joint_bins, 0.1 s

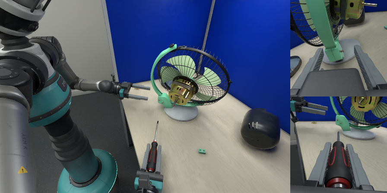R joints 66 73 -125 84 -146 -68 26, 362 -240 58, 46 89 -2, 89 -46 -1, 30. L joints -3 35 -33 128 -17 -26 30, 426 44 110, 88 -47 -11, -48 -85 -23, 62. Torso joints 157. Camera 256 -515 507, 22 78 -58, 95 -30 -3

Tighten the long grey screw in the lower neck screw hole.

128 128 128 128 128 128 128 0 139 130 124 124 145 119 132 198 128
